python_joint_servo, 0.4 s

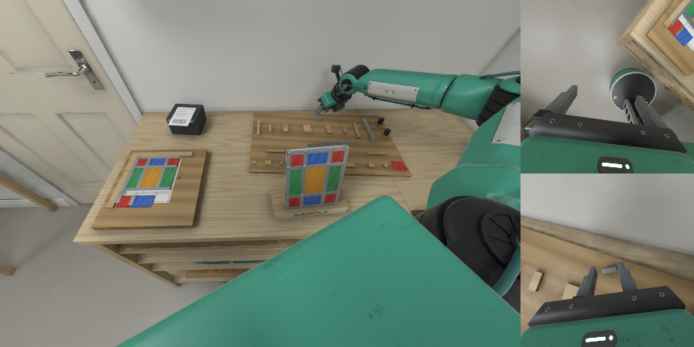R joints 96 77 -111 86 -95 46 15, 640 -607 50, 50 -2 -87, -4 -100 0, 40. L joints 126 83 -100 127 110 -108 47, 384 401 274, 0 0 -100, 0 -100 0, 110. Torso joints 585. Base. Head -28 52. Camera 120 -36 549, 54 -29 -79, -47 -88 0
right.servo_j([1.668, 1.348, -1.932, 1.506, -1.663, 0.795, 0.255])
right.gripper.move(0.040)
left.servo_j([2.207, 1.444, -1.746, 2.216, 1.919, -1.882, 0.820])
left.gripper.move(0.110)
torso.move(0.585)
base.move(0.000, 0.000, 0.000)
head.move(-0.489, 0.904)

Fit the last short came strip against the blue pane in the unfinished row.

right.servo_j([1.621, 1.326, -1.939, 1.479, -1.664, 0.735, 0.249])
